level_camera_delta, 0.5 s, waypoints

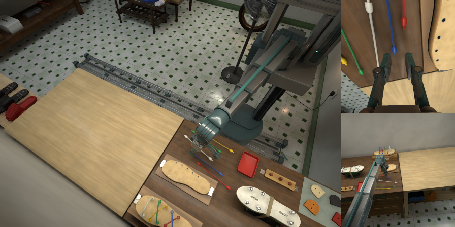R 114 872 333, -13 99 1, -66 -8 -75, 26. Base. Camera 947, -1 84 54, 100 1 0

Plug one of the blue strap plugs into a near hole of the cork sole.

R501556506517496507500
